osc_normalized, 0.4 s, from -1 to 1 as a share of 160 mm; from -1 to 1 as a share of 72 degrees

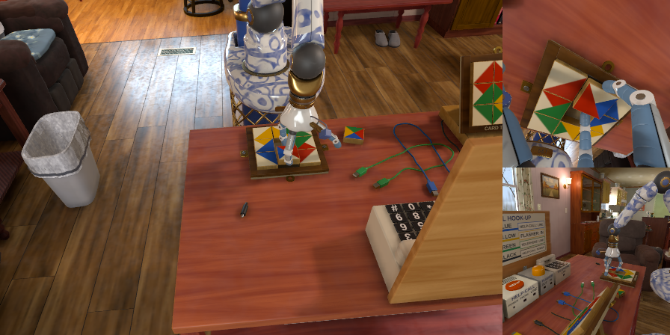R 458 24 828, -1 -6 -100, -2 -100 6, 108, tips 0 -112 126, 34 17 148, -33 17 148. Base. Camera 1126 -129 1426, -72 4 -69, 10 99 -4

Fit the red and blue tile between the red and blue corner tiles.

[-0.003, -0.001, -0.026, 0.036, -0.003, 0.000, -0.31, 0.000, 0.000, 0.000, 0.000, 0.000, 0.000, 0.000, 0.000, 0.000, 0.000, 0.000, 0.000]
